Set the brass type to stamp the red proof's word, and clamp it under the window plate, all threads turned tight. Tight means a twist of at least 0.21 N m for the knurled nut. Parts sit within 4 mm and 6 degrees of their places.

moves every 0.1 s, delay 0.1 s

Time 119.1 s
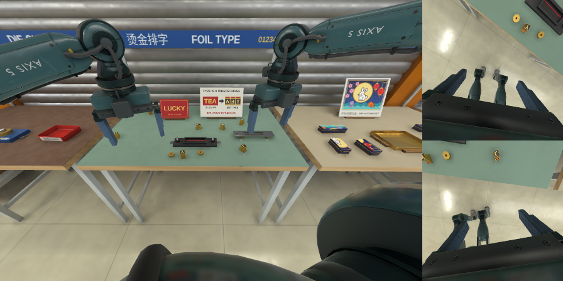C538 R546565343500600500594500533110e602500295 L452564328499600500594501534110e402526276 E480538

hold
B503500498
B511501494
B522503488
B533504481
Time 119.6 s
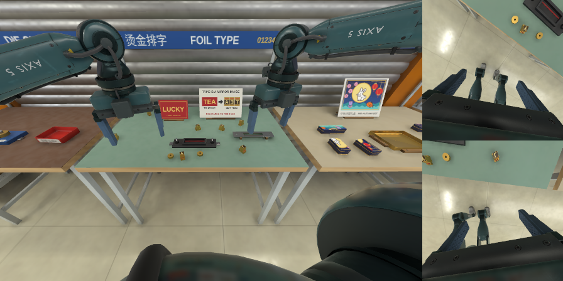C538 R546565343500600500594500533110e602500295 L452564328499600500594501534110e402527277 E480538

B543505475
B552505470
B558506467
B563506464
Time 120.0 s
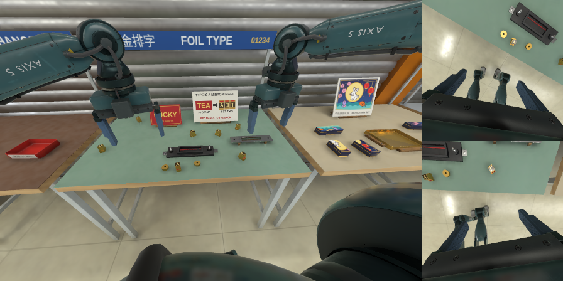C538 R546565343500600500594500533110e602500295 L452564328499600500594501534110e402526276 E480538

B566507462
B568506460
B567506461
B564506463
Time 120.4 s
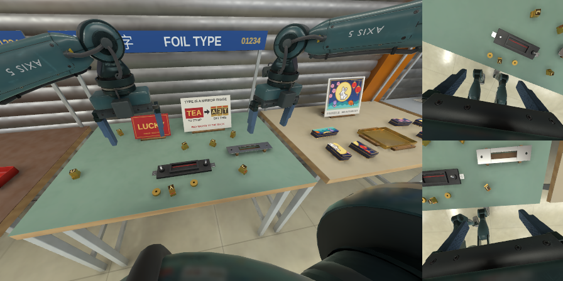C538 R546565343500600500594500533110e602500294 L452564328499600500594501534110e402526276 E480538

B560506465
B554505469
B546505473
B537504478
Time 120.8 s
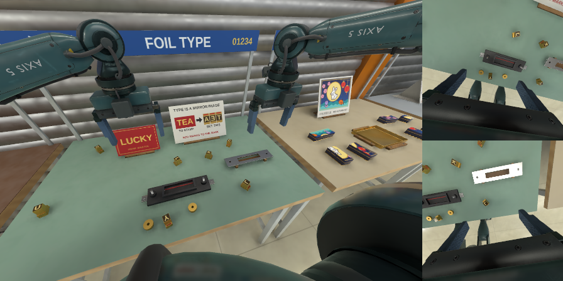C538 R546565343500600499594500533110e602500294 L452564328499600500594501534110e402526276 E480538

B527503484
B516502491
hold
hold
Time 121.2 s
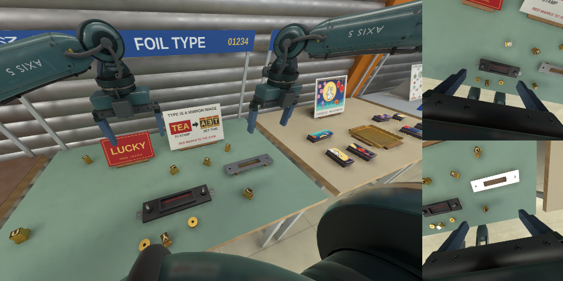C538 R546565343500600499594500533110e602500294 L452564328499600500594501534110e402526276 E480538

hold
hold
hold
hold
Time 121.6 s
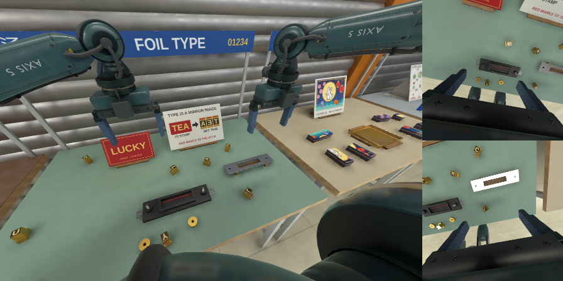C538 R546565343500600500594500533110e602500295 L452564328499600500594501534110e402526276 E480538

hold
E504503
E523514
E550531
E572545
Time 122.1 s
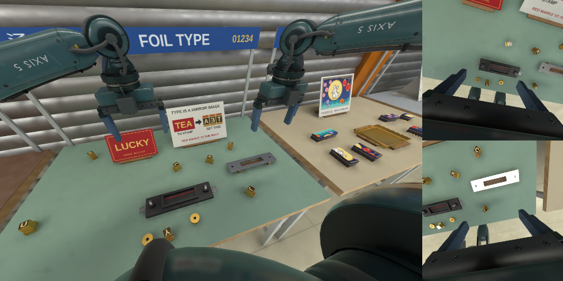C541 R555564340500600500597500526110e607499287 L460563332499600500596501527110e406526284 E485541

E573546
E553533
hold
hold
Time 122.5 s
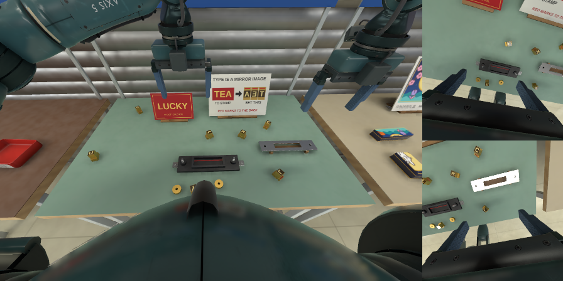C550 R581561324500600500600500500110e618496260 L487560341499600500600501502110e422522308 E499550

hold
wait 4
R501500500
R504500499500502500500
R508500497501505500500
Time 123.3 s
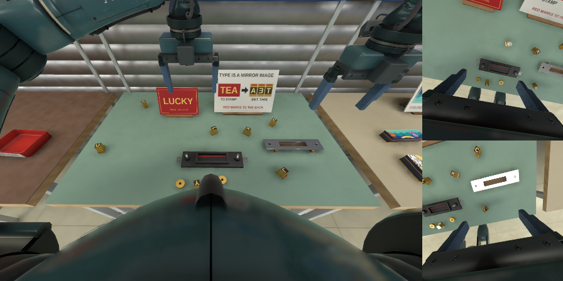C550 R583561323500600500600500499110e618496258 L489560341499600500600501500110e423522309 E500551

R513500495501507500500
R517501494501509500500e506503487
R520502492501512499500
R523504490501514500500
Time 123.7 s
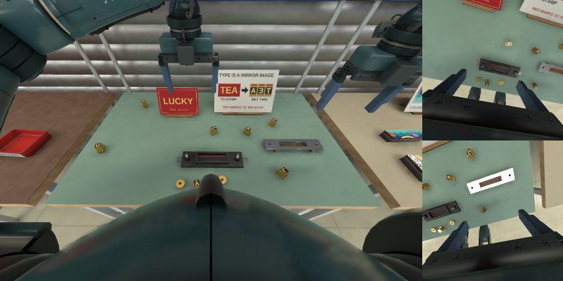C550 R588561321500600501599500487110e621498252 L489560341499600500600501500110e423522309 E500551

R524505488500516501500e511510480
R525508486500517501500e511511479
R523510485500518501500e512514478
R521513484500518503500e513519478
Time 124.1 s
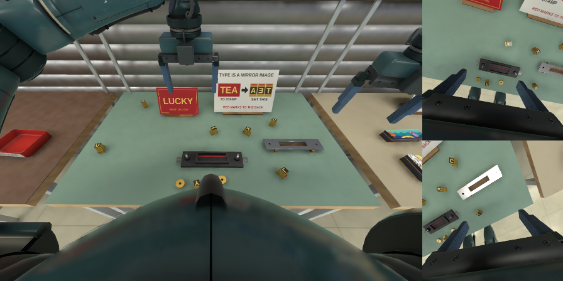C550 R598564315499600502593501464110e626503243 L489559341500600500600500500110e423522309 E500551

R518517484500519503500e513523479
R514520484499519504500e513526482
R508522485498518505500e512528485
R503524487498516505500e511531489
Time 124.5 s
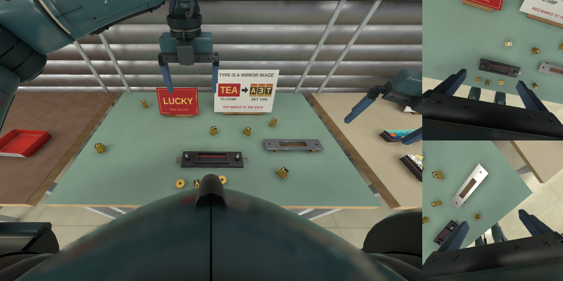C550 R605572308494600502580506440110e632514235 L489560341500600500600500500110e423522309 E500551

R497526489497515505500e510533493
R491526492497514505500e509534497
R485526495497512505500e507534503
R479524498497510504500e506533508
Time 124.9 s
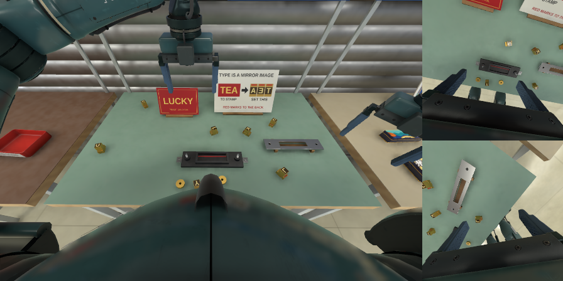C550 R603583304486599500564509424110e636529234 L489560341499600500600501500110e423522309 E500551

R475522499496508504500e505533513
R473520501497506503500e502527517
R472517503497505501500
R471514504498504500500e500522523
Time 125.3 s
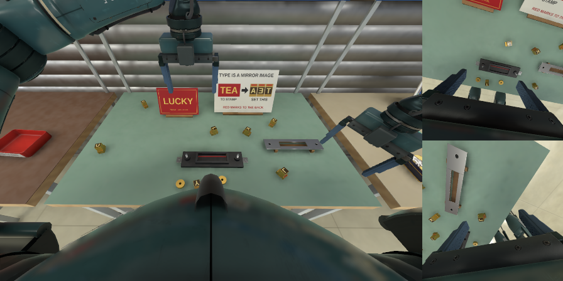C550 R592592304482598497555508417110e637541241 L489560341499600500600501500110e423522309 E500551

R471511504498503499500e497517525 Le501499500
R472509504499502497500e497512526
R474506504500501496500e496507526
R476504503500501496500e495503525
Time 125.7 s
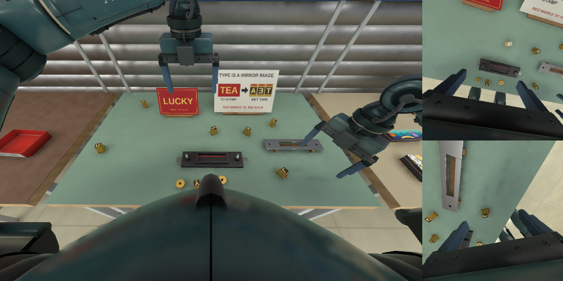C550 R580596306485599496552504415110e635547252 L489560341499600500600501500110e423522309 E500551

R480503503501501496500e494501523
R483502503501500495500e494498523
R486501502501500495500e494497520
R489500502502500495500e495497516
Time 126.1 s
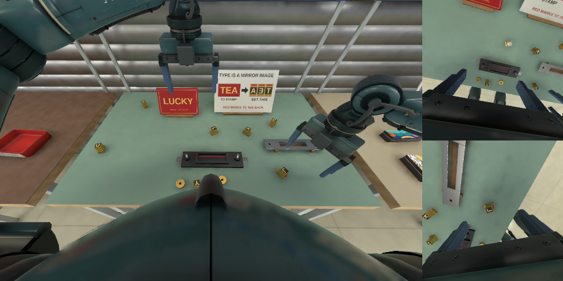C550 R572597308492600497552501414110e633546261 L489559341499600500600501500110e423522309 E500551

R491500501502500496500e495497513
R494500502502500496500e496497511
R496500501501500497500e497494509
R497500501501500498500
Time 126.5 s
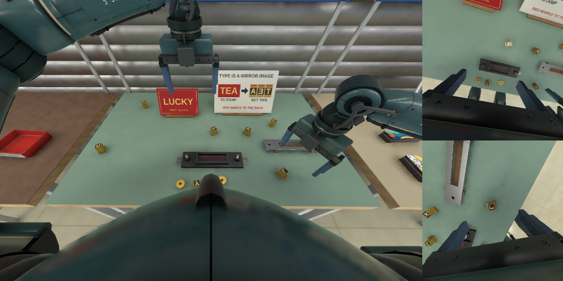C550 R569598308499600500552500414110e631545266 L489560341499600500600501500110e423523309 E500551

hold
hold
hold
R500503500500500500460 L498501500500499500460
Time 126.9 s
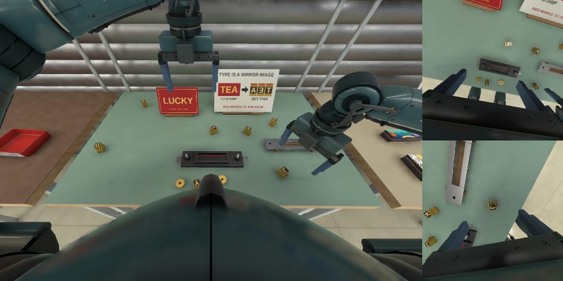C550 R568597308500600500551500414110e631543267 L489559341499600500600501500110e424522309 E500551

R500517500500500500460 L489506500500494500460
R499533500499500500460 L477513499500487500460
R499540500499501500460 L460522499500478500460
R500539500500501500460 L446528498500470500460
